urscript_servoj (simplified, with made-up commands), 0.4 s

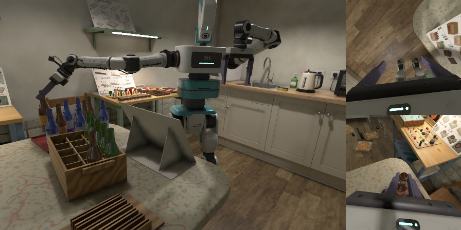R joints 83 45 92 66 115 49 -29, 162 -944 1013, 0 -70 -71, -100 0 0, 28. L joints 116 17 -94 87 -65 95 -109, 439 37 1129, 0 0 -100, 0 -100 0, 128. Torso joints 398. Base. Camera 1362 -559 1250, -92 27 -28, 27 96 4
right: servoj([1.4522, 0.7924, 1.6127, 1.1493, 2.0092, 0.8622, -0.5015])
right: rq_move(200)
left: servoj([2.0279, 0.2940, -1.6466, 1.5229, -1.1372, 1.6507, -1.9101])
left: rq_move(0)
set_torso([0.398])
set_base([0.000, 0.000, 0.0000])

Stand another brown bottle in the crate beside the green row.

right: servoj([1.6406, 0.8084, 1.3247, 1.1242, 1.9108, 1.0360, -0.4193])
right: rq_move(255)
left: servoj([2.0278, 0.2959, -1.6463, 1.5248, -1.1374, 1.6497, -1.9101])
